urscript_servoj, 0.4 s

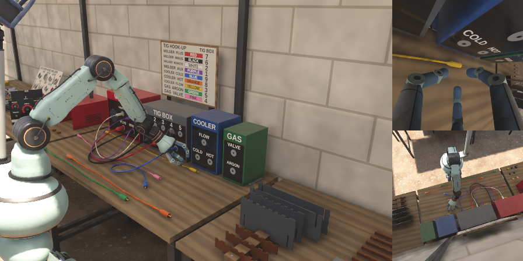R joints 9 39 105 67 -27 23, 589 -211 70, 50 -52 -69, -37 -85 38, 40, tips 0 -28 147, 24 14 147, -25 14 147. Torso joints 276. Base. Camera -529 -1393 782, 68 66 -33, 70 -71 1
servoj([0.1621, 0.6822, 1.8330, 1.1666, -0.4717, 0.3950])
rq_move(183)
set_thumb([0.000, -0.028, 0.147])
set_index([0.024, 0.014, 0.147])
set_middle([-0.025, 0.014, 0.147])
set_torso([0.276])
set_base([0.000, 0.000, 0.0000])

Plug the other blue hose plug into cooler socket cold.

servoj([0.1734, 0.8356, 1.7023, 0.9999, -0.6032, 0.5634])
set_index([0.024, 0.015, 0.147])
